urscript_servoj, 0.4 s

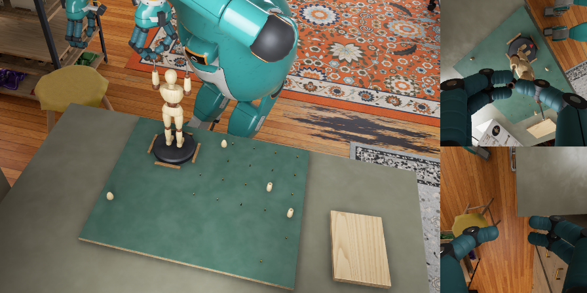R joints 139 81 -90 118 117 -90 34, 423 -198 256, 1 0 -100, 86 51 1, 35, tips 0 -27 129, 12 26 131, -12 25 131. L joints 142 63 -72 106 -58 102 -109, 404 96 355, 5 -1 -100, -99 16 -5, 2, tips 0 11 129, 12 -9 131, -12 -9 131. Torso joints 390. Base. Camera 940 777 990, -51 -42 -75, -68 73 5
servoj([2.4261, 1.4105, -1.5630, 2.0584, 2.0372, -1.5670, 0.5998]) # right
rq_move(183) # right
set_thumb([0.000, -0.027, 0.129]) # right
set_index([0.012, 0.026, 0.131]) # right
set_middle([-0.012, 0.025, 0.131]) # right
servoj([2.4734, 1.0992, -1.2498, 1.8566, -1.0060, 1.7853, -1.9045]) # left
rq_move(250) # left
set_thumb([0.000, 0.011, 0.129]) # left
set_index([0.012, -0.009, 0.131]) # left
set_middle([-0.012, -0.009, 0.131]) # left
set_torso([0.390])
set_base([0.000, 0.000, 0.0000])

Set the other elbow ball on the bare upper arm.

rq_move(184) # right
set_index([0.012, 0.025, 0.131]) # right
servoj([2.4651, 1.1006, -1.2506, 1.8681, -1.0119, 1.7765, -1.9004]) # left
rq_move(255) # left
set_thumb([0.000, 0.007, 0.127]) # left
set_index([0.012, -0.007, 0.129]) # left
set_middle([-0.012, -0.004, 0.129]) # left
